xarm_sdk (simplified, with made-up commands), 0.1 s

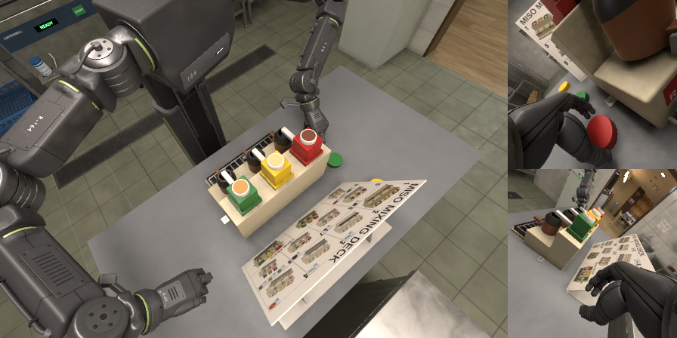R 448 -449 201, 0 0 -100, 34 94 0, 22, tips 13 22 104, 20 57 105, 6 56 105, -9 34 55, -18 33 50. L 413 129 26, 0 0 -100, -91 42 0, 61, tips 13 -3 105, 20 -77 106, 6 -76 106, -8 -34 55, -18 -33 50. Base. Camera 607 -358 750, -35 33 -88, 80 60 -10
right.set_servo_cartesian([448.1, -449.2, 200.9, 179.8, -0.1, 159.9])
right.set_gripper_position(229)
right.move_thumb(13.0, 22.2, 104.2)
right.move_index(20.1, 56.6, 105.5)
right.move_middle(5.7, 56.4, 105.0)
right.move_ring(-8.6, 33.9, 55.3)
right.move_little(-17.8, 33.2, 49.9)
left.set_servo_cartesian([413.4, 129.2, 25.6, -179.9, -0.2, -114.7])
left.set_gripper_position(639)
left.move_thumb(12.8, -3.2, 104.6)
left.move_index(20.0, -76.9, 105.8)
left.move_middle(5.6, -75.8, 105.6)
left.move_ring(-7.9, -33.9, 55.2)
left.move_little(-17.8, -33.0, 50.2)
base.move(0.0, 0.0, 0.0)

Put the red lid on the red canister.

right.set_servo_cartesian([448.0, -449.2, 201.0, 179.9, -0.1, 159.9])
right.set_gripper_position(230)
right.move_thumb(12.9, 22.3, 104.2)
right.move_index(20.0, 57.3, 105.5)
right.move_middle(5.7, 56.3, 105.0)
right.move_ring(-8.7, 34.0, 55.0)
right.move_little(-18.3, 33.2, 49.4)
left.set_servo_cartesian([413.2, 129.4, 16.1, -179.6, 0.0, -114.7])
left.set_gripper_position(571)
left.move_thumb(12.8, -7.2, 104.6)
left.move_index(20.0, -73.9, 105.8)
left.move_middle(5.6, -70.8, 105.6)
left.move_little(-17.7, -33.1, 50.2)
base.move(0.1, 0.0, 0.0)
